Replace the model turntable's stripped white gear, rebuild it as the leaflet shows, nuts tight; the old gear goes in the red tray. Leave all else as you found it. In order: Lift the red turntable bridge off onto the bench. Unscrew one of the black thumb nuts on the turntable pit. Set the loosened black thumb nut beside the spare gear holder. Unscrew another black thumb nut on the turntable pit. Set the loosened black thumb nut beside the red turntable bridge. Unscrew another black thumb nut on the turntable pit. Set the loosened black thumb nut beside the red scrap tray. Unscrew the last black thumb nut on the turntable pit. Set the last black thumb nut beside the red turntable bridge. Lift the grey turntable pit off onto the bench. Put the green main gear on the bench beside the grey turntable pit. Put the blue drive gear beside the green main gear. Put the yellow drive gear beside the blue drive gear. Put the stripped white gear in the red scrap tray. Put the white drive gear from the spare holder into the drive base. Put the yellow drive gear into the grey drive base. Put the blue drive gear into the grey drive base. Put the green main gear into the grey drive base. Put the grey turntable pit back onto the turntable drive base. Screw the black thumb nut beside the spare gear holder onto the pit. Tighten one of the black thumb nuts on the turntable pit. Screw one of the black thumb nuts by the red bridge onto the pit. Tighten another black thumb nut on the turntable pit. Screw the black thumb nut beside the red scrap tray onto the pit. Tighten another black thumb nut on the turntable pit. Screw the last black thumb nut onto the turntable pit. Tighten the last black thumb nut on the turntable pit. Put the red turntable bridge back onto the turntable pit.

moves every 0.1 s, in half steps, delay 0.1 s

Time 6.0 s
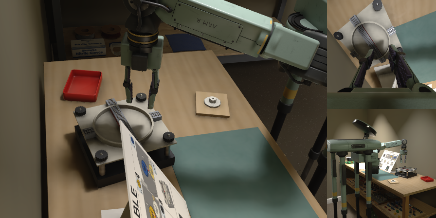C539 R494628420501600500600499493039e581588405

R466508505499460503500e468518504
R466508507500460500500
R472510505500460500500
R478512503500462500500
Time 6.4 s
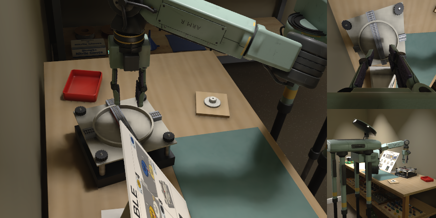C539 R487629421501600500598499522039e574590406

R486514502501468502500
R492514502501476502500
R500510500498486501500
hold
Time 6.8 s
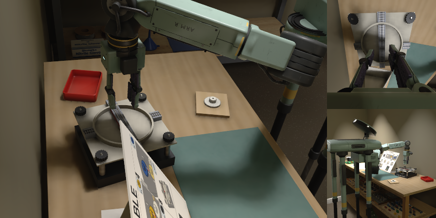C539 R485632422500600500591500542039e572590408

R500500500500500500500
hold
hold
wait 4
R502526499
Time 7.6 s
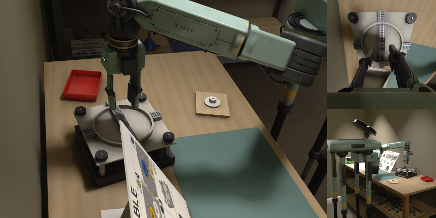C539 R485633422500600500591500542039e572590408

R502552499
R501566497
R502560499
R502546499
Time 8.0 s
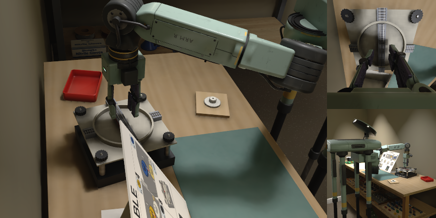C539 R485641421500600500591500543039e573593405

R500532500
R500516500
hold
hold
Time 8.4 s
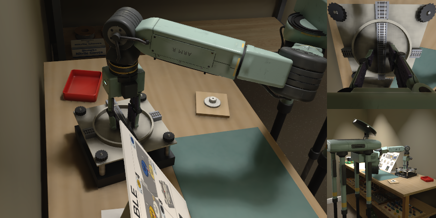C539 R485648422500600500591500542039e573596404

R500498500500500500461
hold
hold
hold
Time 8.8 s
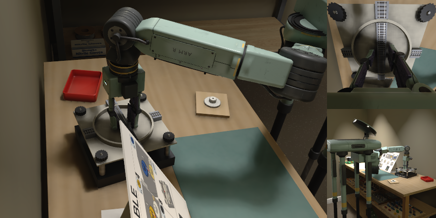C539 R485648422500600500591500543032e573596404

hold
hold
hold
hold
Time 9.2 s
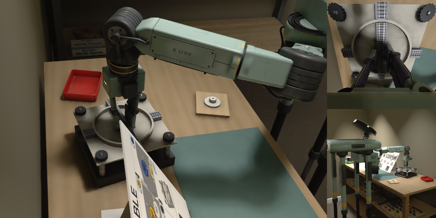C539 R485648422500600500591500542022e573596404

hold
R500490500
R500480500
R500472500
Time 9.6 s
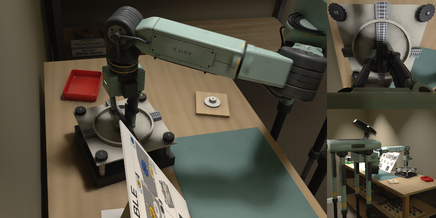C539 R485647422500600500591500542022e573596404

R500474500
R500484500
hold
hold
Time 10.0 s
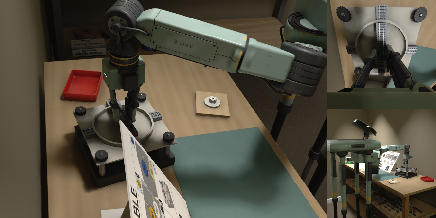C539 R485642421500600500591500542021e573594405

R500500500
R504498499
R530492494500502500500
R561484486500504500500
R592486480500506500500
R606492478502506499500
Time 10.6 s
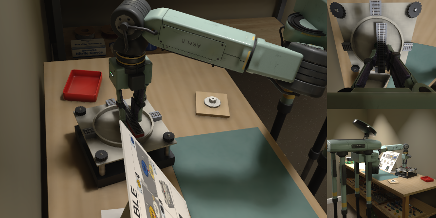C539 R491641420500600500591500541021e579593403

R614498475502506499500
R616498475501508497500
R616500477501508497500
R618502476501508497500e619506497
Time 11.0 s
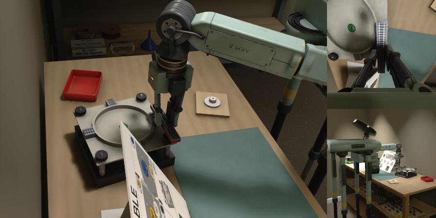C539 R513640416499600500593501537021e601593398

R616510477501506497500e616514502
R612522476501508497500e613526505
R606542478501508497500
R598558478501508497500
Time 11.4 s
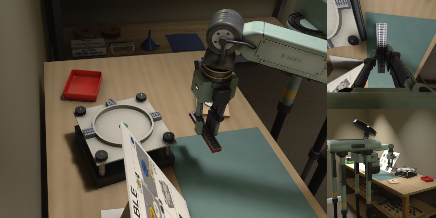C539 R537642411499600500595501532021e626596398

R587574482499506498500
R569580486500506500500
R546578491500506500500
R525570494
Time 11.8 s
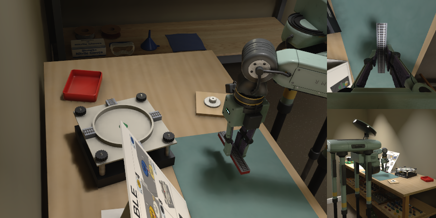C539 R555656408499600500596501527021e644607400

R510550497499502498500
R504532499500502500500
R500522500
R500516500
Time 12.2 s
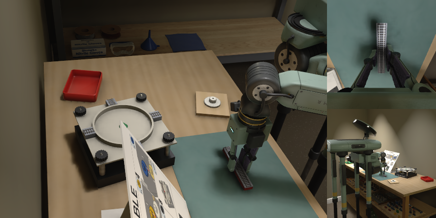C539 R558667407500600500597500525021e648613400

R500510500
hold
hold
R500508500500500500517
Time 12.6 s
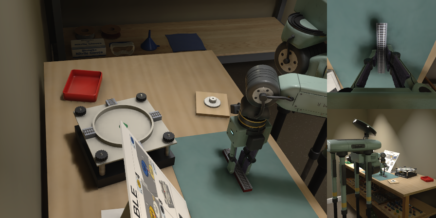C539 R558668407499600500597501525021e648614400

hold
hold
hold
hold
